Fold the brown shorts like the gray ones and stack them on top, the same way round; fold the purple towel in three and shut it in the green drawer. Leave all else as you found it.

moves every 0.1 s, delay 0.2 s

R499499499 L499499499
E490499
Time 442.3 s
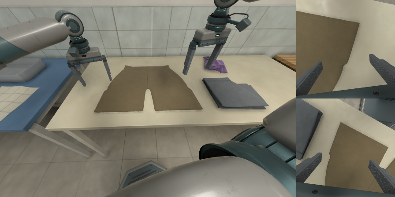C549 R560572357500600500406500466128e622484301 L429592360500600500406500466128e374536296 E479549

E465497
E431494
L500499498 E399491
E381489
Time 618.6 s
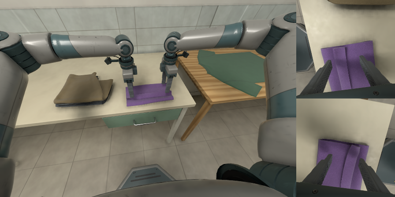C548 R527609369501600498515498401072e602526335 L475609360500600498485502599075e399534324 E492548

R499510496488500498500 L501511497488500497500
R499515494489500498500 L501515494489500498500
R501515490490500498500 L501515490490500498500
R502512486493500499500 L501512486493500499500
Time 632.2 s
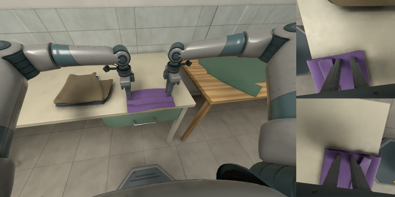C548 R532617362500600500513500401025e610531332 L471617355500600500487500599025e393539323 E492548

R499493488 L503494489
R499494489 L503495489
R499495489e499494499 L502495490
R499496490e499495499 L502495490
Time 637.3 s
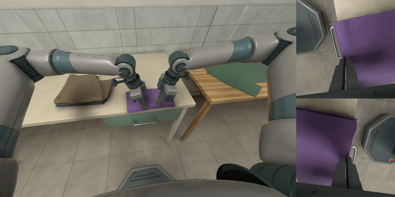C548 R514615338477597498512501401004e612533332 L495615335524597503488500599005e395542324 E492548

R506492493e499491498 L495493492500500503500
R507491494500500497500 L494491493
R507491495 L493491493499500502500
R508490496500500498500 L492490494499500502500
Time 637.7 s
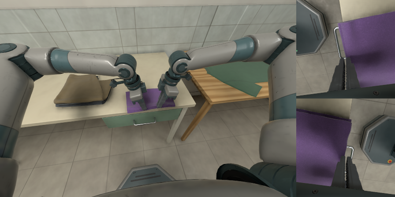C548 R515614336479598498512500401004e612530331 L494613332521598503488499599005e396540324 E492548

R508490497501500498500 L492490494499500503500
R508490498501500498500 L492490495
R508491498500500498500 L492490496500500502500
R506493499500500498500
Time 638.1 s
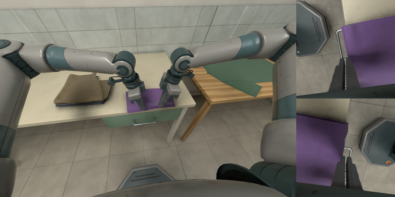C548 R518610335482598498513501401004e614528330 L492610330518598502488500599005e395537323 E492548

L496496498
hold
L499499499
hold
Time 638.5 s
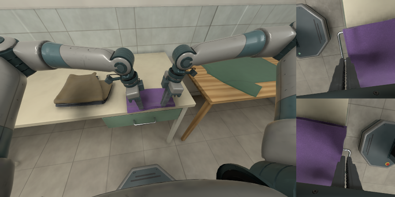C548 R520609335483599498513500401004e614527329 L490609330517598502487500599005e394536323 E492548

hold
B497500500
B489499500
B476497500
B463495500
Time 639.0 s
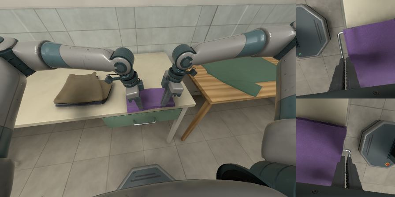C549 R520609334483599498513500401004e614527328 L490609330517598502487500599005e394536322 E492548

B452494500
B444493499
B438493499
B435492500
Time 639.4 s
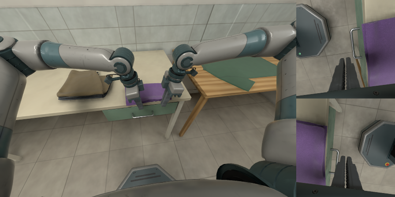C548 R520609334483599498513500401004e614527328 L490608330517598502488500599005e394536322 E492548

B434492500
R499499499 B436492500
B441493499
B448493500
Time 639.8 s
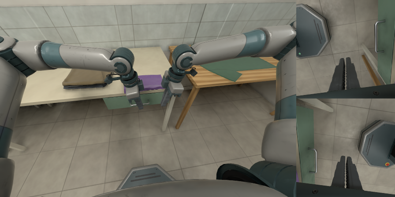C548 R520609335483599498513500401004e614527329 L490608330517598502488500599005e394536323 E492548

B457495500
B468496500
B481498499
hold
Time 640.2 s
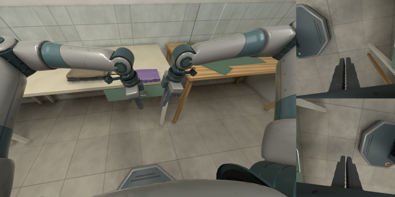C548 R520609335483599498513501401004e614527330 L490608331517598503487500599005e394536324 E492548

hold
hold
hold
hold
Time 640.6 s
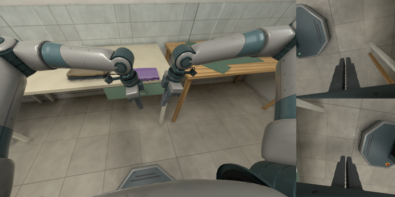C549 R520609335483599498513500401004e614527329 L490609330517598502487500599005e394536322 E492548

hold
hold
hold
R489500508503500499504 L491498505504500501505
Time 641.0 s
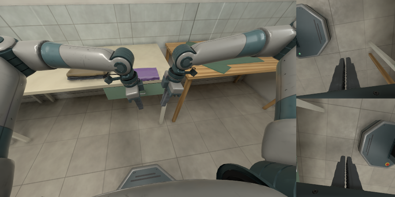C548 R520609335483599498513500401004e614527329 L490609330517598502488500599005e394536323 E492548

R478501517505500498506 L482495512508499503511
R466503527508500497500 L472493519512499504500
R460506534510501497504 L466492524514498505508
R456509539512501497500 L461491528516498506500
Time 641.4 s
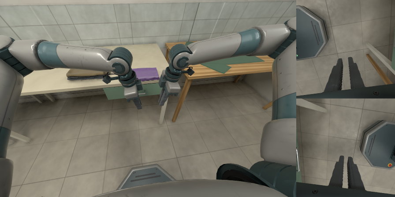C548 R515609339485599502513504401010e608526333 L486608333515598509487493599016e391534321 E492548

R454513543513501496504e442499523 L458490531518498507508
R454518546514501496500e438502522 L454489533519498507500
R454522548515501496505e437506520 L452489534520498507509
R457525548516501496500e440511517 L451489535521498508500
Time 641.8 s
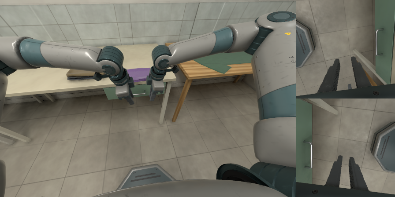C548 R501613353490598515512516402018e590525340 L473605343508596527486474596032e384531316 E492548

R460527548516501496500e443514514 L451489535521498508508
R465529547516501497500e450520512 L453489535521498508500
R469531545517501499504e457524510 L454489534520498508507
R473533542517500501500 L458489531519498507500
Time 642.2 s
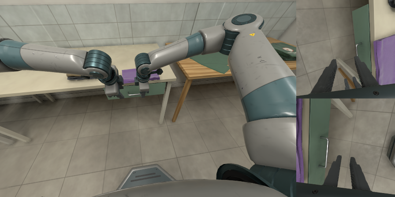C548 R487623370495594532512533406027e572529345 L456601356499586551487450585056e375530310 E492548

R477536538516500502500 L461490529517498506504
R482535533514500503500 L466491525515498506500
R486532528512500502500 L470493521513498505500
R492522518509500502500 L481495514509499504500
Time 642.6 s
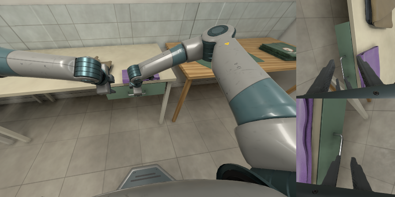C548 R480633381495589546512546412027e561538348 L445599365494576564489436576060e368532304 E492548

R496512509
L497498502
Le500498500
hold
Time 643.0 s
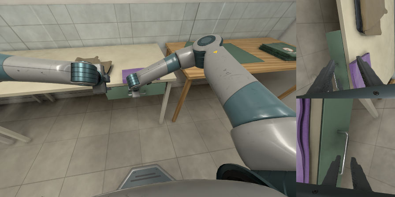C548 R478639386493585552511553416027e559544349 L440598369491571570491430570060e366533302 E492548

hold
hold
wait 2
R502499500 L502498499
L503498500
